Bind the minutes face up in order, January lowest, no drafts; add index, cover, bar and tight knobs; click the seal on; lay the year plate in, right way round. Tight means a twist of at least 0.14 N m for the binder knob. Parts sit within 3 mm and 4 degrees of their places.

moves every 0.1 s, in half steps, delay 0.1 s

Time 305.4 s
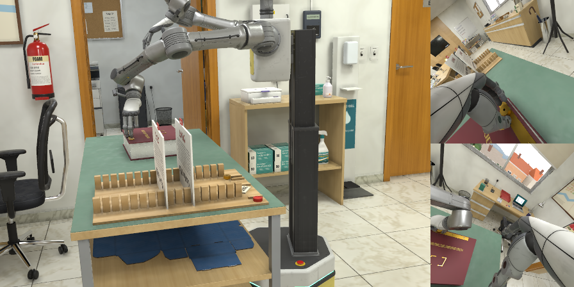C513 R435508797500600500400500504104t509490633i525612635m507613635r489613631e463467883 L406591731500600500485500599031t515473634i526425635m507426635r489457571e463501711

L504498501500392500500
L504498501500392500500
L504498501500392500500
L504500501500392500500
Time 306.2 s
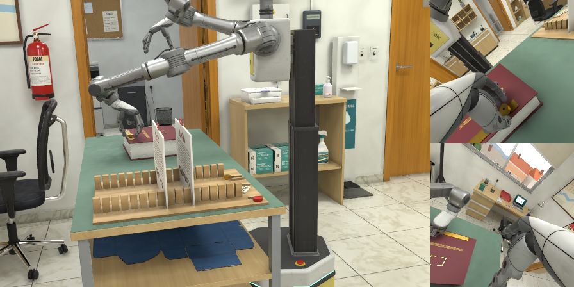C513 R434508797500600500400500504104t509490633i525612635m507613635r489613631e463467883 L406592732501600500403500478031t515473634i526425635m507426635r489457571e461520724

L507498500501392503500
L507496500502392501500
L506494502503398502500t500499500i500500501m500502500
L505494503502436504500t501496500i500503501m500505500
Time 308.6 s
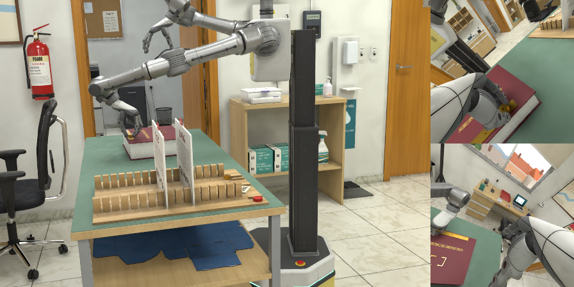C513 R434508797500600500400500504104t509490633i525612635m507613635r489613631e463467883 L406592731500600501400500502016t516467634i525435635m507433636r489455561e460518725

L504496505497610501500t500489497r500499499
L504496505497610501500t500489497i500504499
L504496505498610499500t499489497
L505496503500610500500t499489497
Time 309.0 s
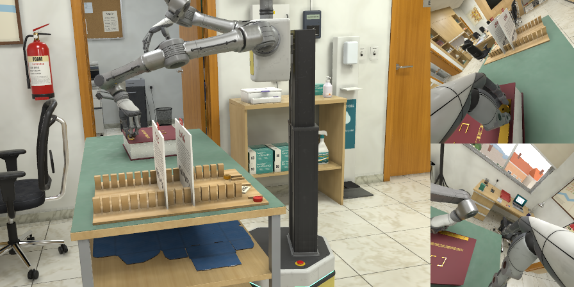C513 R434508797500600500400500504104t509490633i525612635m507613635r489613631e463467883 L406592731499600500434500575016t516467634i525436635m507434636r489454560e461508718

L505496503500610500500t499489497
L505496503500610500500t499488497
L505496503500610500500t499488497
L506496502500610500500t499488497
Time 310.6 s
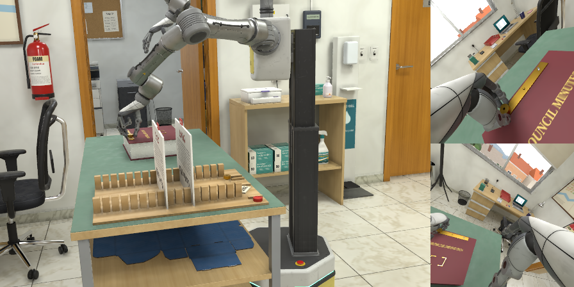C513 R435508797500600500400500504104t509490633i525612635m507613635r489613631e463466883 L407592732500600500600500495021t515469635i526433636m507431636r489454560e482485686

Lt499504499i499491499r500501506
Lt500502500i499494500r500501506
Li499499500r500501506
Lt500499500r500501505
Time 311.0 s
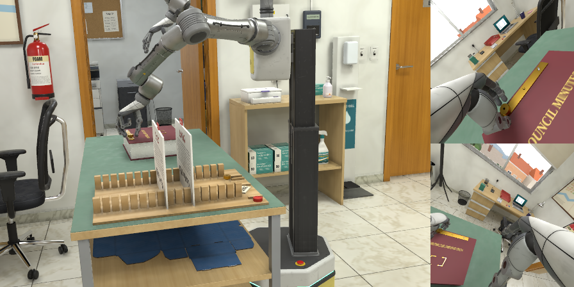C513 R435508797500600500400500504104t509490633i525612635m507613635r489613631e463466883 L407592732500600500600500496032t515474634i526425635m507426635r489455565e482485686

Li500501500r500501504
hold
Lr500501501
L503498502500492500500
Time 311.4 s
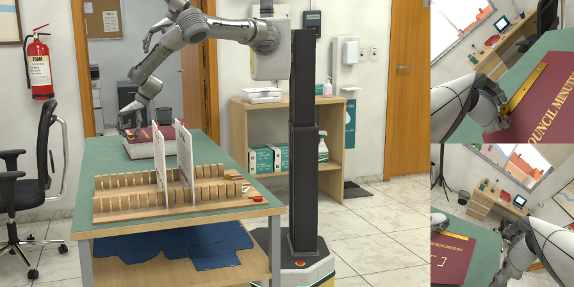C513 R434508797500600500400500504104t509490633i525612635m507613635r489613631e463466883 L407592732500600500600500495031t515473634i525426635m507426635r489456571e482485686

L505498503500454500500
L504498505500414500500e470524530
L501496503500396500500
L499496504497390501500
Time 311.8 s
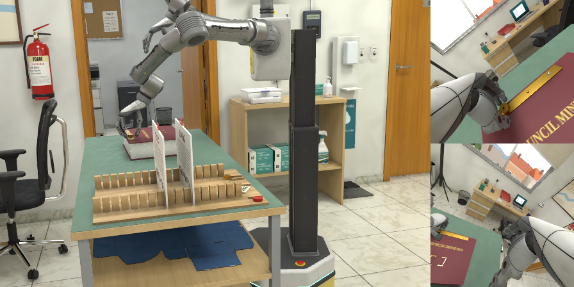C513 R435508797500600500400500504104t509490633i525612635m507613635r489613631e463466883 L407592732500600501596500528031t515473634i525426635m507426635r489457571e479488688

L501496503496390499500
L502498501498390499500
L502498501498390499500
L504498501497390498500
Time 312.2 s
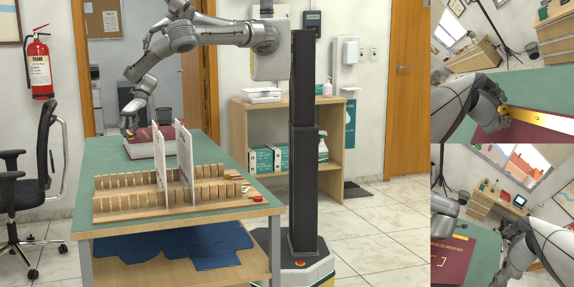C513 R434508798500600500400500504104t509490633i525612635m507613635r489613631e463466883 L406591732499600501545499589031t515473634i525426635m507425635r489457571e469495700

L503498502497390498500
L503498502498390499500
L503498502498392499500
L504498501500392500500
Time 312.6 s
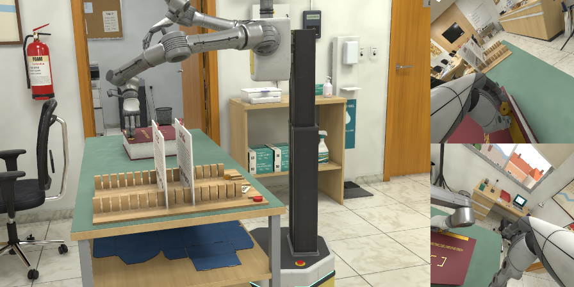C513 R434508797500600500400500504104t509490633i525612635m507613635r489613631e463466883 L406591732500600500465500594031t515473634i525426635m507425635r489457571e463504713

L504500501500392500500
L504498501500392500500
L504498501500392500500
L506498502500394500500
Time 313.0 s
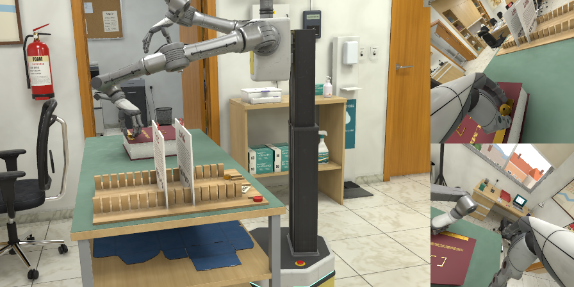C513 R434508797500600500400500504104t509490633i525612635m507613635r489613631e463466883 L406591732500600500407500537031t515473634i525426635m507425635r489457571e460514723

L506498502500392500500
L507500500499392502500
L507498500499394502500
L507498500501392503500
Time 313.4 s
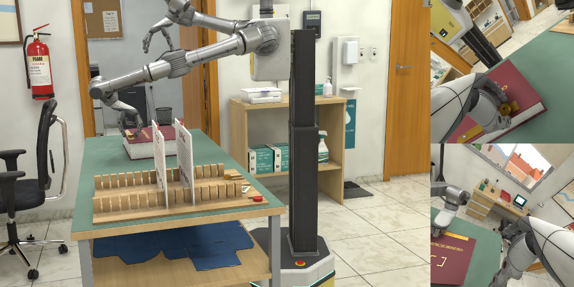C513 R434508797500600500400500504104t509490633i525612635m507613635r489613631e463466883 L406592732501600499409500458031t515473634i525426635m507425635r489457571e462521722

L507496500502392504500
L506494502503398502500t500499500i500501500m500501500
L505492503503438502500t501496500i500504500m500504500
L504494505503478502500
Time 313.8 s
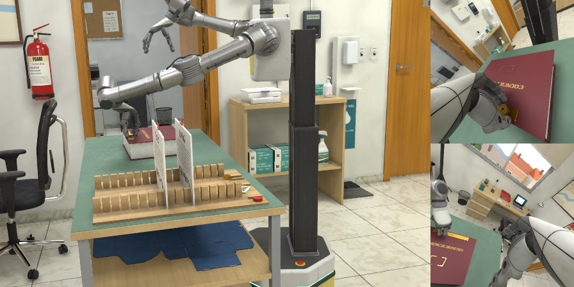C513 R435508797500600500400500504104t509490633i525612635m507613635r489613631e463466883 L407592731501600499466500406031t515473634i525426635m507426635r489457571e476526698

L501498506t501496500i500504500m500504500
Lt500497500i500504500m500505500
Lt500502500i500504500
Li500504500m500505500
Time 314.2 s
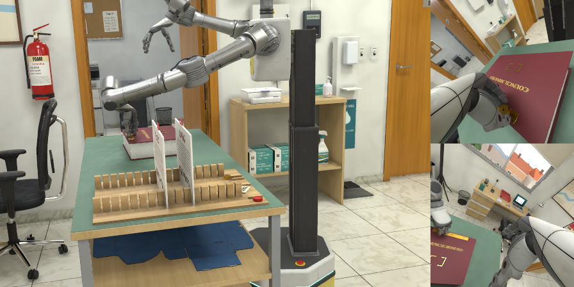C513 R434508798500600500400500504104t509490633i525612635m507613635r489613631e463466883 L407592732501600500476501403022t515469634i525431635m507431635r489457571e479527695

Li500504500m499500500
Li500505500
Li500503500m500499500
Lt500495499i500501499m500503499
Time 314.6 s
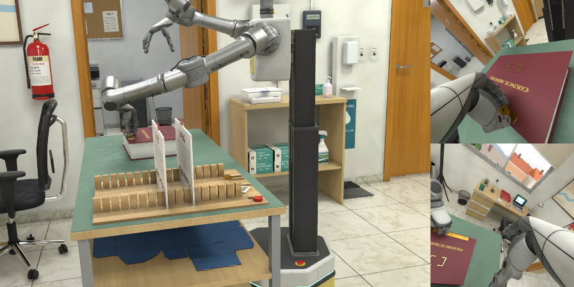C513 R435508797500600500400500504104t509490633i525612635m507613635r489613631e463466883 L407592732500600501476501403021t515471634i526435636m506432635r489457571e479527695

Lt501491498i499503498m500505498r500499497
Lt501488498i499505498m500507498r500500497
Lt500494499i499504499m500505499r500500497
L503496502499508502500t500495499r500500497
L502498501499546502500t500495499r500500497
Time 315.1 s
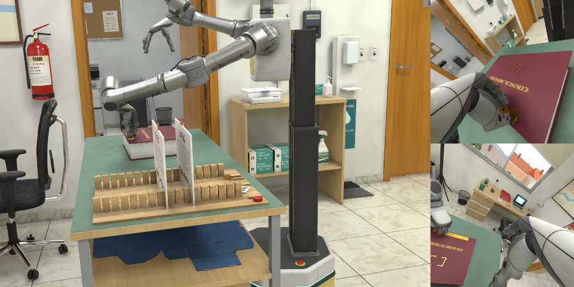C513 R434508797500600500400500504104t509490633i525612635m507613635r489613631e463466883 L407592732500600501476501403018t515468634i526435635m507434635r489457568e479527695

L502498501500586500500t500494499r500499497
L501498503498604499500t500494499m500505498r500499497
L502498504497610501500t500493498r500499497
L503496502497610501500t500492498i499505498m500505498r500499497
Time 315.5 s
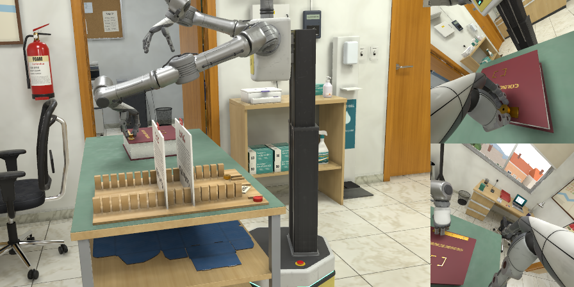C513 R434508797500600500400500504104t509490633i525612635m507613635r489613631e463466883 L407592732500600501430501429017t516468634i526435635m507434635r489456564e468524711

L504494501496610499500t500492498i499506498
L504494501496610499500t500493498r500499498
L504496501497610501500t500493498m500505498r500499499
L504496501497610501500t500492498
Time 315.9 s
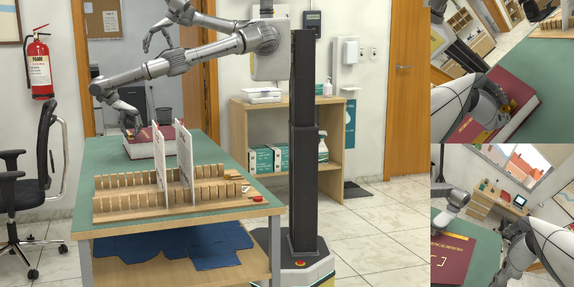C513 R435508797500600500400500504104t509490633i525612635m507613635r489613631e463466883 L407592732500600501400500503016t516467634i526435635m507434635r489454561e460518725

L504494501497610501500t499492498
L503496502497610501500t500492498
L502496504498608499500t500491497
L502494504498608499500t500491497
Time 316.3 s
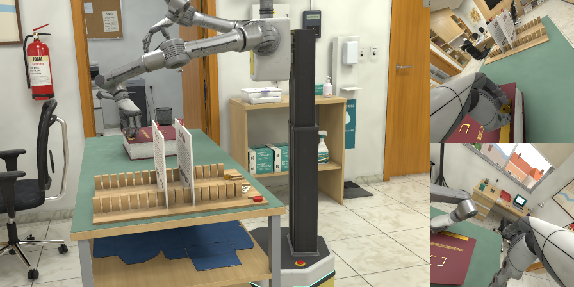C513 R434508797500600500400500504104t509490633i525612635m507613635r489613631e463466883 L407592732500600500435500576016t516468634i526436635m507435635r489454561e461509718

L502496504500608500500t499492497
L502494504500608500500t499492498
L503494502500606500500t499492498
L503496502500606500500t499492498
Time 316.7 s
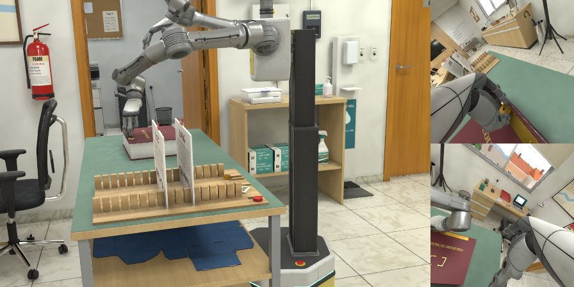C513 R434508797500600500400500504104t509490633i525612635m507613635r489613631e463466883 L406592732500600500511500599016t516468633i526436635m507435635r489454561e465498707

L504496505502608501500t499491498
L505496503503608499500t499491498
L505496503503608499500t499492498
L505498503502608501500t499493498i498507498e543478452
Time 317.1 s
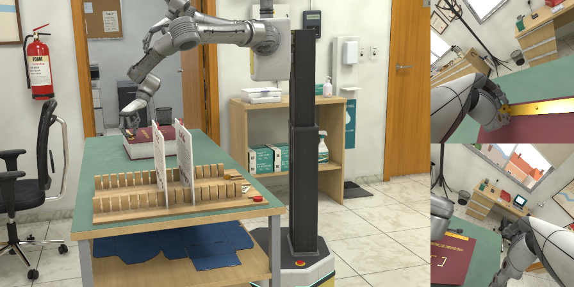C513 R434508797500600500400500504104t509490633i525612635m507613635r489613631e463466883 L407592732500600499580500560016t516467633i526434635m507435635r489454561e474490693

L504498505502600501500t499495499i499506499m500503499
L503496507504562501500t500498500i500503500m500501500
L503496507504522501500t500501500i500501499m500499500
Lt500501500i500500499
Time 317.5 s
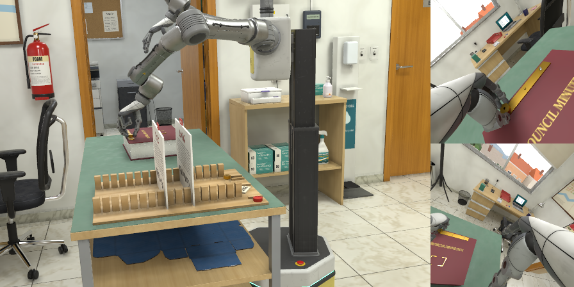C513 R434508797500600500400500504104t509490633i525612635m507613635r489613631e463466883 L407592732500600499600500497017t516467634i526433636m506435635r489454561e482485686

Li500499499
Lt500501500m500500499
Lt500503500i500497500m500498499
Lt499505500i500494500m500494499r500501503
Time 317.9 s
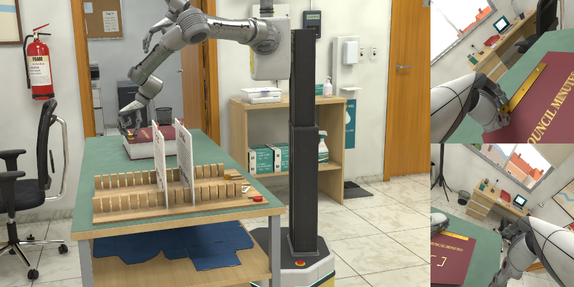C513 R435508797500600500400500504104t509490633i525612635m507613635r489613631e463466883 L407591732500600500600500495020t515469634i527432635m506432636r489454561e482485685

L503498502i499494500m500492500r500502506
Lt500502500m500495500r500503507
Lr500501506
Lm500501500r500500505
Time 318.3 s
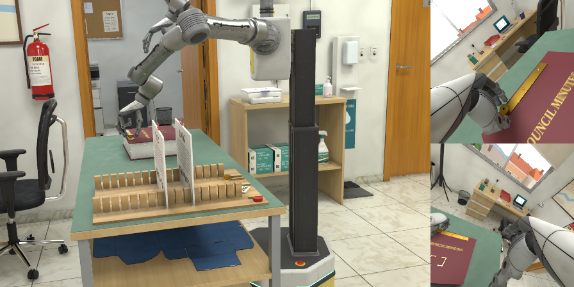C513 R435508797500600500400500504104t509490633i525612635m507613635r489613631e463466883 L407591732500600501600500495032t515473634i526426635m506425635r489456566e482485685

Lr500500503
hold
hold
L503498502498452499500
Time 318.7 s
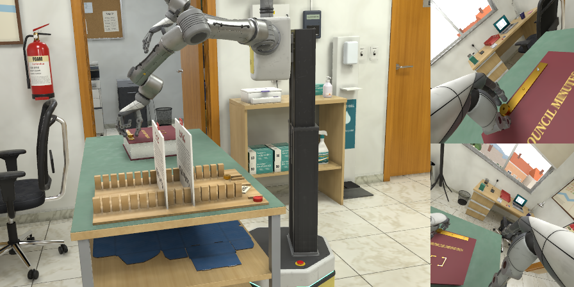C513 R434508797500600500400500504104t509490633i525612635m507613635r489613631e463466883 L407592732500600501600500496031t515473634i526426635m506426635r489457571e482485685

L502498501498402499500e464530536
L498496503499382502500
L499496504497380501500
L501498503497380501500
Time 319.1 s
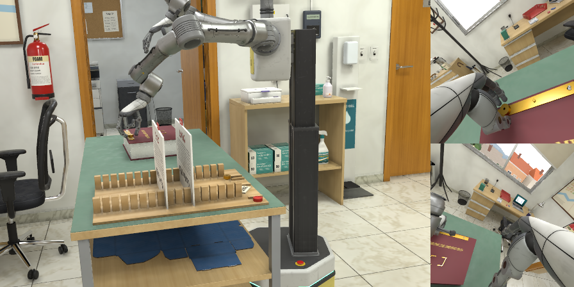C513 R435508797500600500400500504104t509490633i525612635m507613635r489613631e463466883 L407592732500600502580499560031t515473634i526426635m506426635r489457571e477490691

L503498502496388499500i500501500m500501500
L503498502496430499500t500497500i500505500m500504500
hold
Li500505500m500504500
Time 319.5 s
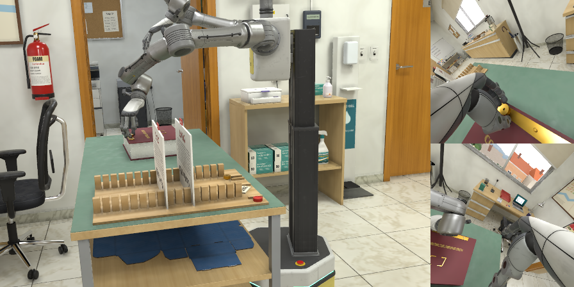C513 R434508797500600500400500504104t509490633i525612635m507613635r489613631e463466883 L406592732500600500528500596027t515472634i526428635m506428635r489457571e468497703

Lt500497500i500505500m500504500
Li500505500m500504500
Lt500497501i500505500m500504501
Lt500497501i500500499m500504501
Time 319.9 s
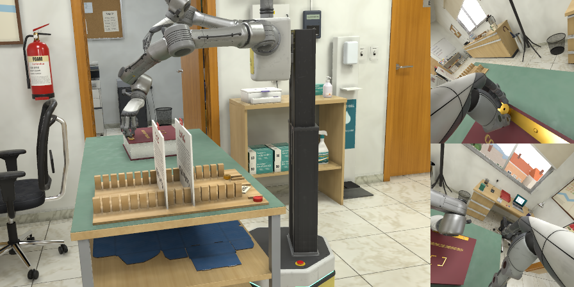C513 R435508797500600500400500504104t509490633i525612635m507613635r489613631e463466883 L407592732500600500528500596020t515469634i526433636m506433635r489457571e467497704

Lt499500500i500502500m501500500
Lt501487496i499508498m500506497r500500499
Lt502476491i498514496m500511494r500500497
Lt502476491i497513495m499512494
L503496502500508500500t502475491i497514495m499513494r500500497
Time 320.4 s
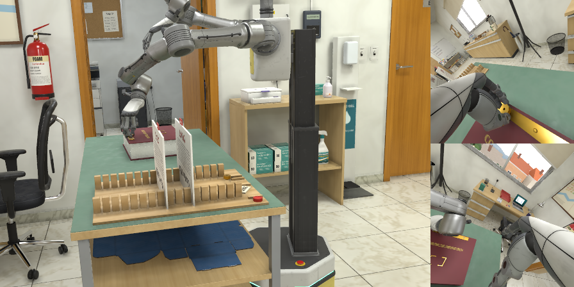C513 R435508797500600500400500504104t509490633i525612635m507613635r489613631e463466883 L407592732500600500528500596016t516467634i526435636m507435635r489457570e467497704

L502496501500548500500t502476491r500500497
Re498504499 L502496501500592500500t502475491i497515495r500500497e533466452
L503496502500614500500t503471489i497516494m500513494r500499497
L503496502502612501500t503468487i496518493m500515493r500499497
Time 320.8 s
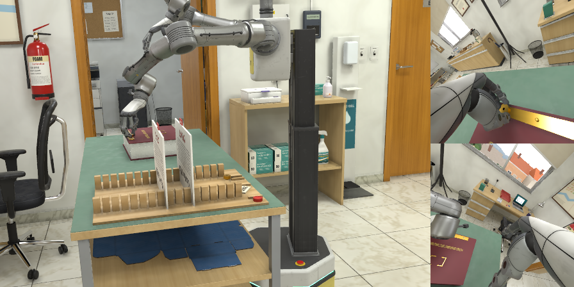C513 R434508797500600500400500504104t509490633i525612635m507613635r489613631e463466883 L406592732500600500559500581014t516466634i526436636m505436635r489456566e471493698

L504496501502572501500t504465485i496519492m500517492r500499497
L504496505502528501500t504465485i496521491m500514493r500499497
Lt503466485i497523491m501512494
Lt503466485r500499498
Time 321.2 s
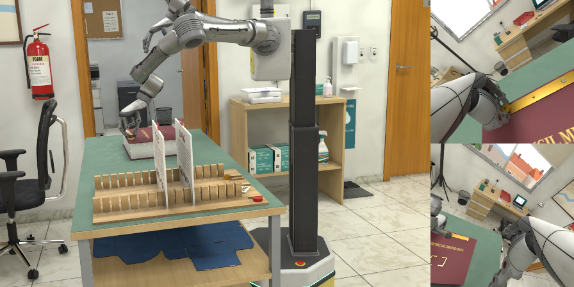C513 R435508797500600500400500504104t509490633i525612635m507613635r489613631e463466883 L407592731500600500592500539013t516466634i525434636m505439634r489455562e478489689

Lt502474490i496517494m500509496r500499499
Lt500491497i496505498m499504498r500500501
Lt500501500i497499500m499501499
Lt500501500i499499500m500500499r500501501
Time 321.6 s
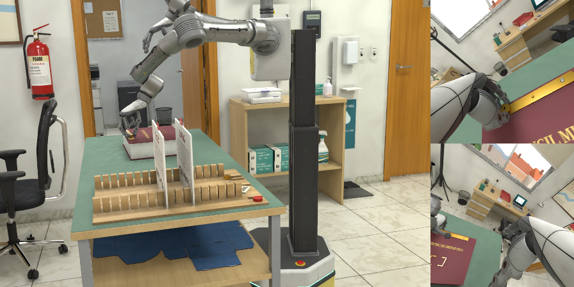C513 R435508797500600500400500504104t509490633i525612635m507613635r489613631e463466883 L407592731500600500592500539014t516466634i527434636m505437635r489454560e478489689

Lt500501500i499499500
Lm500500499
Lt500502500i499497500m500499500
Lt499506500i499492499m500493500r500501503
Lt499508500i500491499m501489500r500501506
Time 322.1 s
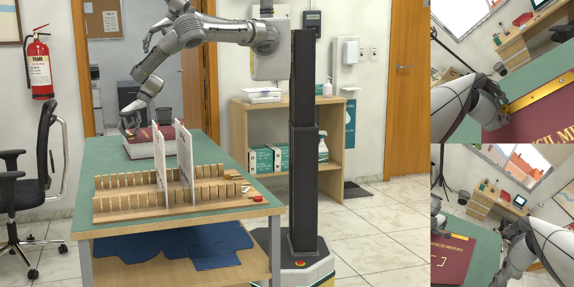C513 R434508797500600500400500504104t509490633i525612635m507613635r489613631e463466883 L407592732500600500592500539019t516468634i526431636m505434635r489455561e478489689

Lt499505500i500495499m502489500r500501506
Lm502495501r500501506
Li500501500
L502492501r500500503
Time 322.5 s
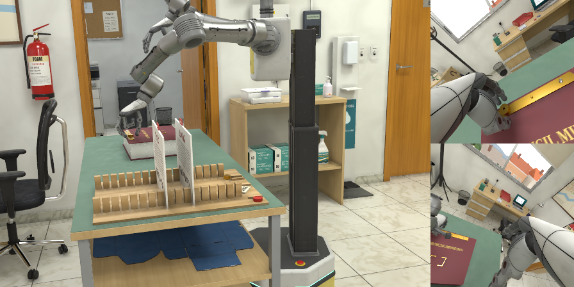C513 R434508797500600500400500504104t509490633i525612635m507613635r489613631e463466883 L407592732500600500592500539035t514475634i526424635m506423635r489457568e478489689

L502462501m500501500
L504432501t500499500i500501500
L517418490500496500500t500496499i500502499m500502499
L531422475500490500500t500499500i500501500m500501500
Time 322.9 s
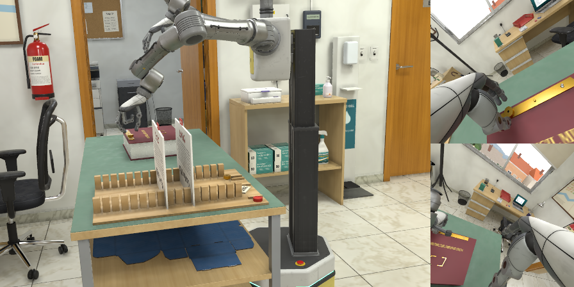C513 R434508797500600500400500504104t509490633i525612635m507613635r489613631e463466883 L407584732499600500592500539034t514475634i526424635m507424636r489457571e480485687

L551456450500482500500
L570494429501478498500
L580514421499476497500e550492462
L580514421498474499500
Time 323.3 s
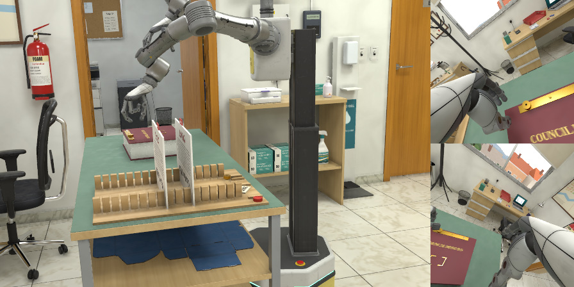C513 R435508797500600500400500504104t509490633i525612635m507613635r489613631e463466883 L417575722499600500587501549032t515474634i526425635m507425635r489457571e491479679

L579512423498474499500
L580510421500474500500
L582510422501474498500
L582510422499474497500
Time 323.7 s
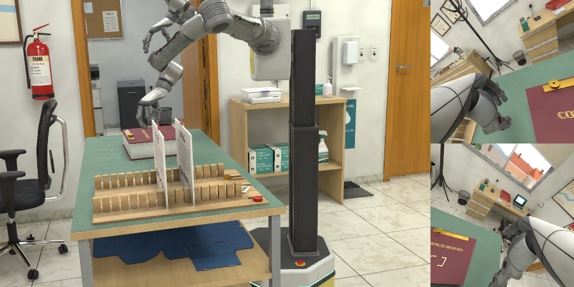C513 R434508797500600500400500504104t509490633i525612635m507613635r489613631e463466883 L434578704499600500576501565033t515474634i526425635m507425635r489457571e505477670

L580510421498474499500
L580508421498474499500
L577506422498474499500
L579506423500474500500
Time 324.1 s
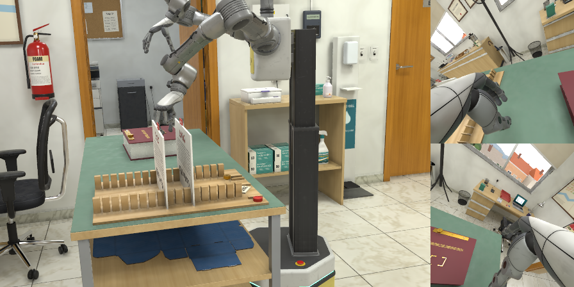C513 R435508797500600500400500504104t509490633i525612635m507613635r489613631e463466883 L451581687499600500562500578033t515474634i526425635m507425635r489457571e520475664

L579508423500474500500
L580510421498474499500
L580510421498474499500
L579512423500474500500
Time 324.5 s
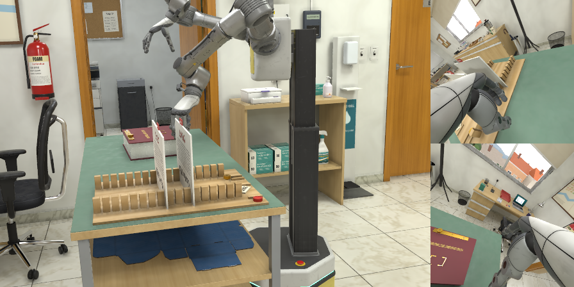C513 R435508797500600500400500504104t509490633i525612635m507613635r489613631e463466883 L468583669499600500546500589033t515474634i526425635m507425635r489457571e535473661

L579512423500474500500
L579514423498476499500
L579516423498476499500
L579516423500474500500
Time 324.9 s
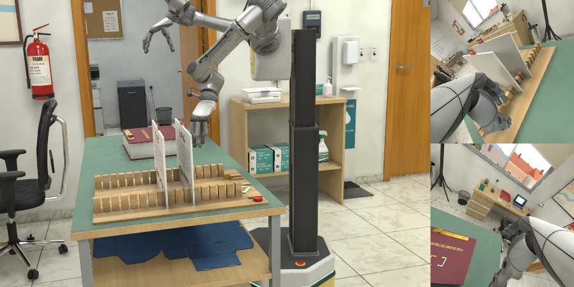C513 R435508797500600500400500504104t509490633i525612635m507613635r489613631e463466883 L485586652499600500528500596033t515474634i526425635m507425635r489457571e547470661

L578516425500474500500
L572518430498476499500
L556526446498482499500
L536534464500488500500
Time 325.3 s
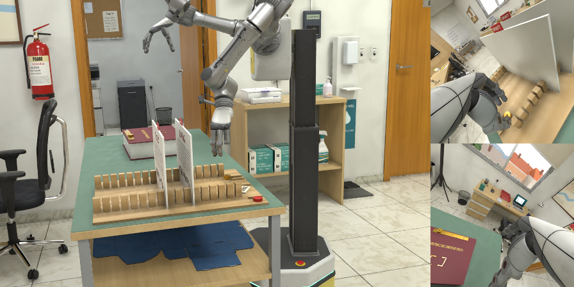C513 R435508797500600500400500504104t509490633i525612635m507613635r489613631e463466883 L501591636500600500509500600032t515474634i526425635m507425635r489457571e552468661

L521534483
L508526496
L503512502
L502502504
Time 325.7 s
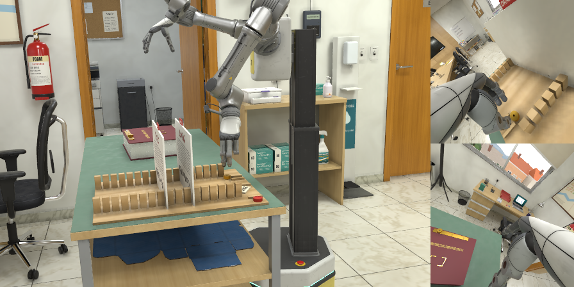C513 R434508797500600500400500504104t509490633i525612635m507613635r489613631e463466883 L506598630500600501504499600032t515474634i526425635m507425635r489457571e548471660

hold
hold
L501520503498498499500
L498542503
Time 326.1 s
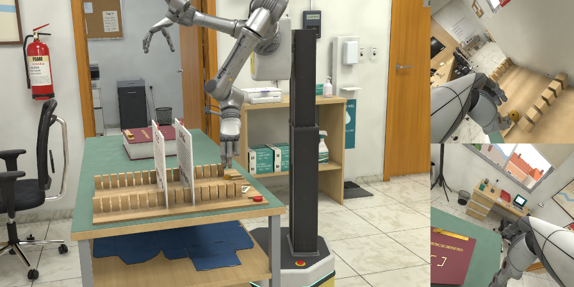C513 R435508797500600500400500504104t509490633i525612635m507613635r489613631e463466883 L506599630500600500504500600032t515474634i526425635m507425635r489457571e548471660

L498546503e446532497
L501536503
L501522503499500502500
L505514503
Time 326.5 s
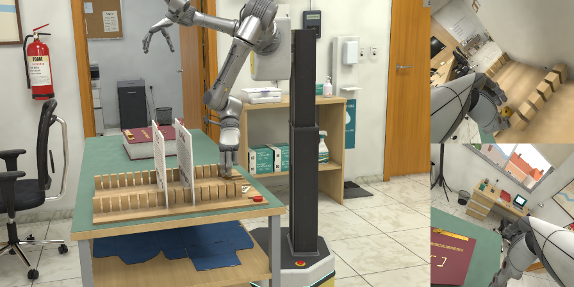C513 R434508797500600500400500504104t509490633i525612635m507613635r489613631e463466883 L505608631500600500503500600033t515474634i526425635m507425635r489457571e539477659

hold
L503500502
hold
Lt500498500i500504500m500504500
